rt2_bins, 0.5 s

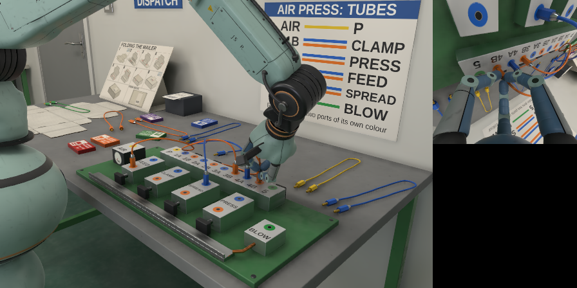R 310 -436 75, 40 45 -80, 55 58 60, 6, tips 0 -15 147, 8 2 143, -8 2 142. Base. Camera -382 -778 406, 78 52 -34, 55 -83 0

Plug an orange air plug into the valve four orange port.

0 129 127 118 128 130 128 255 128 128 128 128 128 128 128 128 128 128 128 128
